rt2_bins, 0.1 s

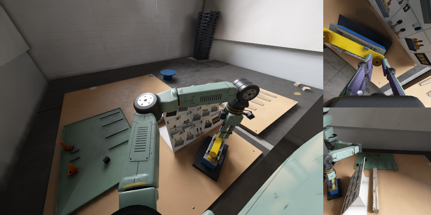R 378 -496 130, -2 -1 -100, 75 -67 -1, 24. Base. Camera 230 -45 576, 67 -41 -62, -52 -86 0

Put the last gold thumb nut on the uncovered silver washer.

0 128 128 128 128 128 83 228 128 128 128
